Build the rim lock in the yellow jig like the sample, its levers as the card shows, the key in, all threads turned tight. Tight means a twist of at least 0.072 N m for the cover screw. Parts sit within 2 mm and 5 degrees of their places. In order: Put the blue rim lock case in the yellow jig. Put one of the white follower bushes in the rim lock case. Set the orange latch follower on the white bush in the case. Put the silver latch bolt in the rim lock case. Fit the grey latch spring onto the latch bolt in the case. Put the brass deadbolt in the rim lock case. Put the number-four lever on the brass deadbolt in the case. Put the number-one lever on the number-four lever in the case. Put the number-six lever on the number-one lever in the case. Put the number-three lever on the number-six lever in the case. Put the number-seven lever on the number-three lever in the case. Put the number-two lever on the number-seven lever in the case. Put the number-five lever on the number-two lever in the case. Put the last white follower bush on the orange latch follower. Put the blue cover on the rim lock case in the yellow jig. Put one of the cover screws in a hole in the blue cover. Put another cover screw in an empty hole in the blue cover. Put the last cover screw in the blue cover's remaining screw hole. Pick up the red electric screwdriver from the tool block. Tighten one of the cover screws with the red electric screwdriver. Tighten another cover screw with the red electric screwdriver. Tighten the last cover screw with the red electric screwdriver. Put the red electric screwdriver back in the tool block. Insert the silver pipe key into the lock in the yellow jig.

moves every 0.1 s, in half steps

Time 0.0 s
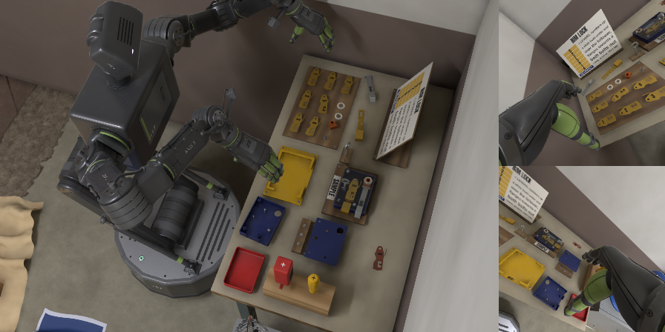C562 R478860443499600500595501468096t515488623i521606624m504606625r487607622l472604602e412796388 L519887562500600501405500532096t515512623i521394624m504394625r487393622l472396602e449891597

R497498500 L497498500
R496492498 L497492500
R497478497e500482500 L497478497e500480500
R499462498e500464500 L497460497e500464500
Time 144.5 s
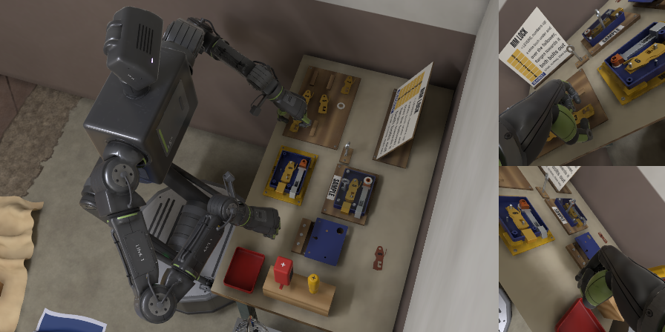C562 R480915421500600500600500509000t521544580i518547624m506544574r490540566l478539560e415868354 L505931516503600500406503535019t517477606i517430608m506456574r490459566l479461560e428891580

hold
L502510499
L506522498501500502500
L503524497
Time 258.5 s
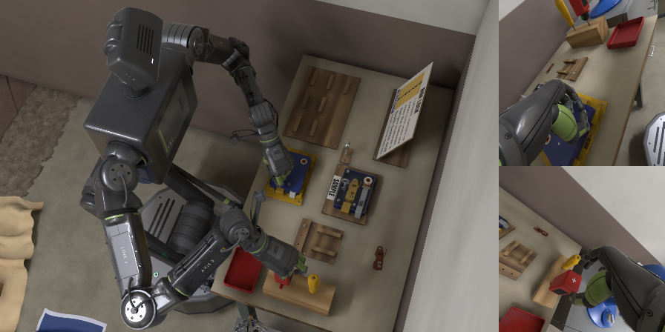C562 R493876381500600500594500465058t515510624i523584625m506584625r490540566l478539560e411855348 L489929466497600491451506587000t518465607i519447608m507455563r490457556l478458551e457897563

hold
L498500501
L498500501
hold
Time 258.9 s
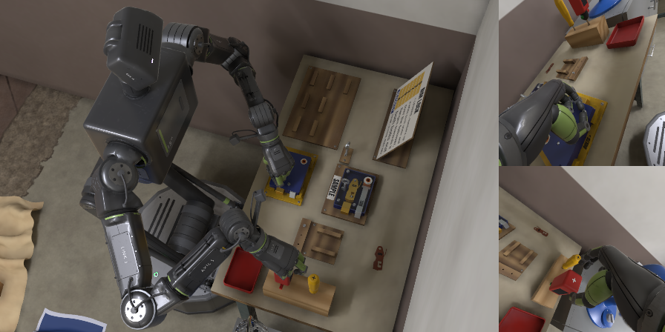C562 R493876381500600500594500465058t515510624i523584625m506584625r490540566l478539560e411855348 L489929466497600491451506587000t518465607i520447608m507455563r490457556l478458551e457897563

hold
Lt501493497i501506497
Lt500497499i500503499
Lt500501500i500499500
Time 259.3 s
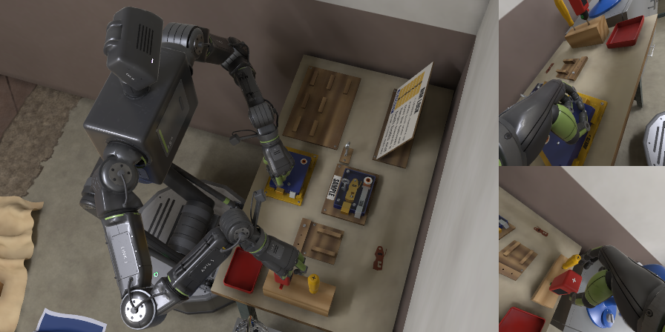C562 R493876381500600500594500465058t515510624i523584625m506584625r490540566l478539560e411855348 L489929466497600491451506587000t518465607i520447608m507455563r490457556l478458551e457897563

Lt500503500i499497500
L498500501t500509500i499490499m500501502r500501502l500501501
Lt500508501i499487499m500501506r500503503l501502503
Lt500504500i499491500r500503505l501503504
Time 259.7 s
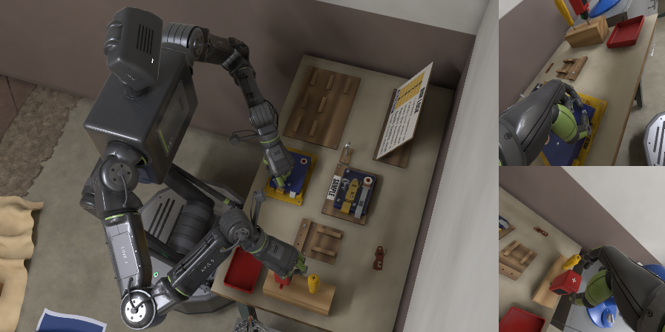C562 R493876381500600500594500465058t515510624i523584625m506584625r490540566l478539560e411855348 L489930466497600491451506587010t518472607i519438608m507456565r490458558l478459552e457897563

Lt499500499i499496500m499500506r500501506l500501505
L498496501m499500506r500500505l500501504
L500482500r500500504
L503466495l500500502
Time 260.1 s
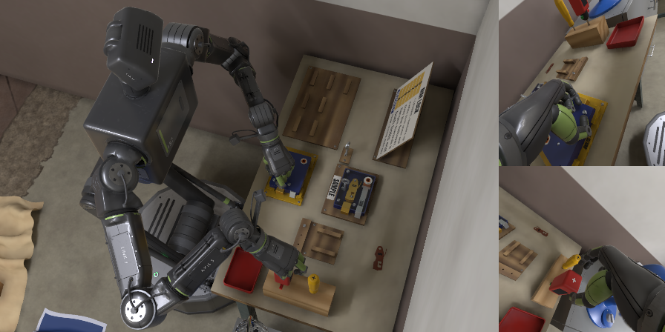C562 R493876381500600500594500465058t515510624i523584625m506584625r490540566l478539560e411855348 L489928466497600491451506587012t517472606i518434608m506456573r490460564l478461557e457897563

L514462474502500499500r500500502
L529464451504498499500m500500501l500500502
L540480430507498499500
L545496418507500496500
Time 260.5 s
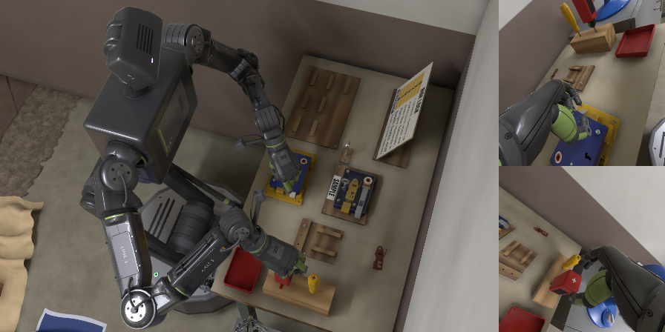C562 R493876381500600500594500465058t515510624i523584625m506584625r490540566l478539560e411855348 L495922456497600494450504586012t517472606i518434608m506456574r490460566l478461559e466899549

L547512414507500496500
L544524416506500498500
L540530425506500498500
L534530438505498496500
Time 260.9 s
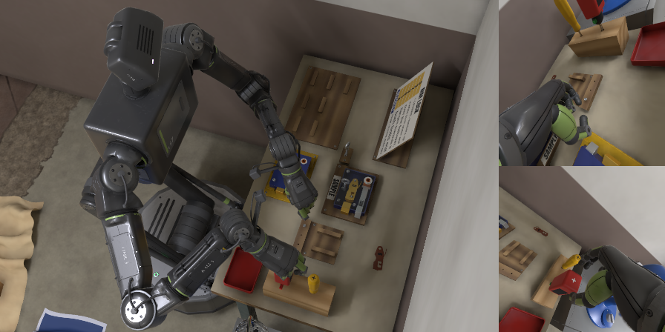C562 R493876380500600500594500465058t515510624i523584625m506584625r490540566l478539560e411855348 L505926440499600499450500587012t517472606i518434608m506456574r490460566l478461560e473899529

L527526455502498496500
L516522470503500497500
L508512485
hold
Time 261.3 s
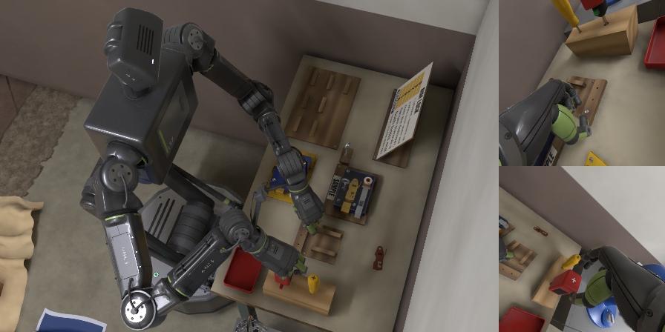C562 R493876380500600500594500465058t515510624i523584625m506584625r490540566l478539560e411855348 L510932430500600503450498586012t517472606i518434608m506456574r490460566l478461560e474898520

hold
hold
hold
hold
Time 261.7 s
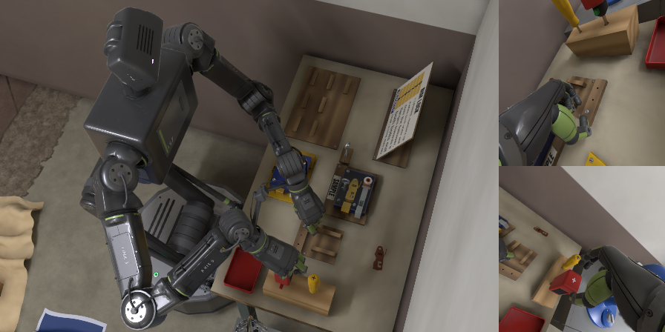C562 R493876381500600500594500465058t515510624i523584625m506584625r490540566l478539560e411855348 L510931430501600502450498586012t517472606i518434608m506456574r490460566l478461560e474898521

L500506500
L502514496499498498500
L500516497
L498514501
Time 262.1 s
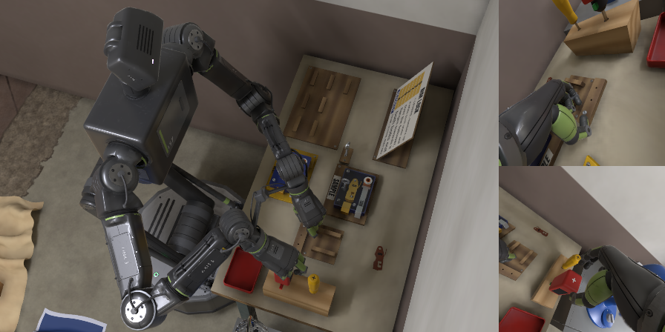C562 R493876380500600500594500465058t515510624i523584625m506584625r490540566l478539560e411855348 L511935429501600502449499586012t517472606i518434608m506456574r490460566l478461560e474899520

hold
L500502503
hold
hold
Lt500495500i500505500
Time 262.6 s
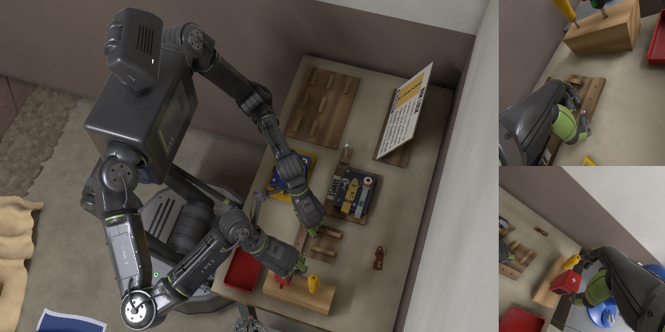C562 R493876380500600500594500465058t515510624i523584625m506584625r490540566l478539560e411855348 L511935429501600502449499586012t517472606i518434608m506456574r490460566l478461560e473899520

hold
Li500505500
Li501505500
Li500505500
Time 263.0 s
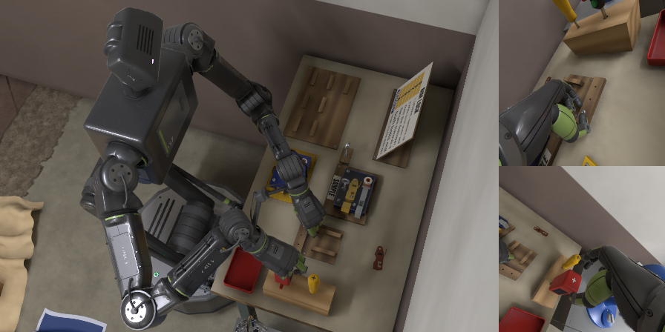C562 R493876380500600500594500465058t515510624i523584625m506584625r490540566l478539560e411855348 L511935429501600502449499586004t517467606i518439608m506456574r490460566l478461560e473899520

Lt500499500i500505500
Lt500498500i500505500
Lt501497500i501505500
Lt501497500i501505500
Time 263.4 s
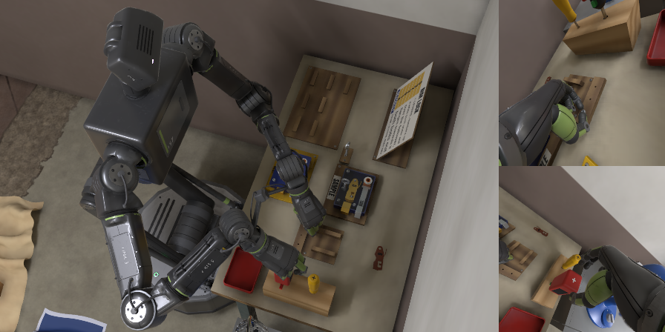C562 R493876380500600500594500465058t515510624i523584625m506584625r490540566l478539560e411855348 L511935429501600502449499586000t517465606i519445608m506456574r490460566l478461560e473899520

Lt500500499i500501499
Lt500498498i500503497m500500498r500500498l501500499
Lm500500497r500500497l501500497
Lt501495498i501504498m500500497
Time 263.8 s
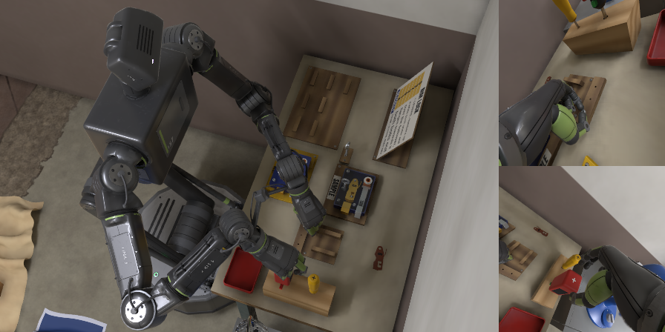C562 R493876380500600500594500465058t515510624i523584625m506584625r490540566l478539560e411855348 L511935429501600502449499586000t517465606i519446607m506456572r490460564l479461559e473899520

Lm500500497r500500497
Lt501494498i501505498m500500497r500500497l500500498
Lt501493497i501506497m500500497l500500498
Li501507497m500500497r500500497l501499498
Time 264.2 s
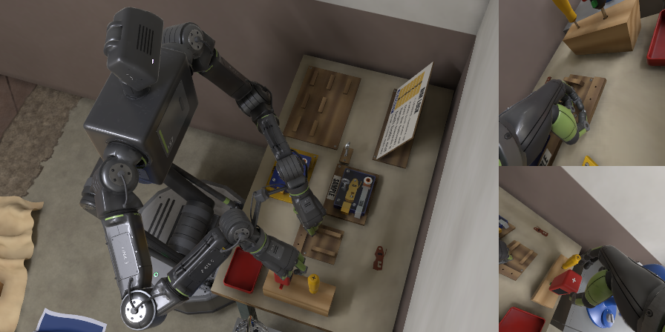C562 R493876381500600500594500465058t515510624i523584625m506584625r490540566l478539560e411855348 L511935429501600502449499586000t518465606i519446608m506456569r490460561l479461556e473899520

L498496501t501492496i501507496m500500497r500500497l501499498
L498490501
L500480503t501491496m500500497r500499498l500500498
L498474504
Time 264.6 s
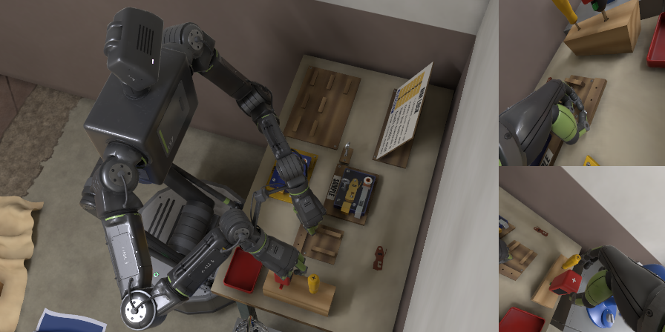C562 R493876380500600500594500465058t515510624i523584625m506584625r490540566l478539560e411855348 L511934429501600502449499586000t517465606i519446608m506456566r491460558l479460553e474899520

L498472507498502501500
L497472521m500499498r499499498l500499499
L493472538500500503500
L487472562501500504500
